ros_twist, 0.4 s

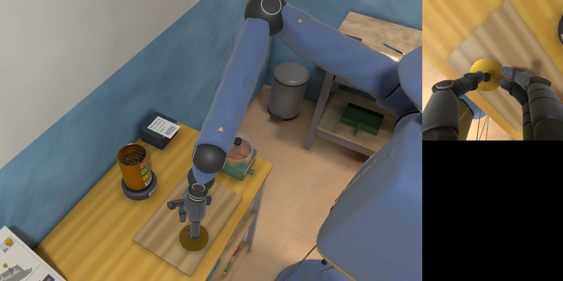R 511 349 904, 10 14 -99, 81 -58 0, 32, tips 0 -29 176, 15 26 178, -15 27 178. Camera 86 732 1999, 42 -49 -76, -75 -66 0

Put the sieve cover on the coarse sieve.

twist: {linear: {x: -0.050, y: 0.005, z: -0.077}, angular: {x: 0.00, y: 0.00, z: 0.00}}
gripper: {position: 0.033}
thumb: {thumb_x: 0.000, thumb_y: 0.000, thumb_z: 0.000}
index: {index_x: 0.000, index_y: 0.000, index_z: 0.000}
middle: {middle_x: 0.000, middle_y: 0.000, middle_z: 0.000}
